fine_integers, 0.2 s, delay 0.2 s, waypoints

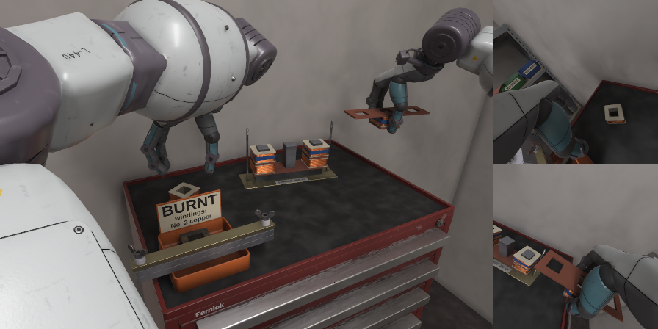R 948 -258 159, 3 0 -100, 100 -1 3, 51, tips 21 25 153, 30 96 155, 6 97 155. L 862 253 145, 0 2 -100, -31 -95 -2, 70, tips 22 -13 153, 30 -103 155, 6 -103 155. Camera 235 292 455, 86 -23 -45, -25 -97 0
94766,-25815,15942,22187,21897,363,5055,2141,2533,15311,2956,9593,15455,564,9664,15451,86212,25348,14548,-30855,4843,80,7002,2155,-1285,15335,2958,-10327,15467,575,-10326,15451

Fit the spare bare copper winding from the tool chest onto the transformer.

94751,-25731,16023,22185,21899,351,3589,2310,4429,14908,3002,8481,15337,583,9049,15325,91832,25647,14319,-29799,9157,-186,7080,2165,-1299,15337,2953,-10305,15466,572,-10304,15447
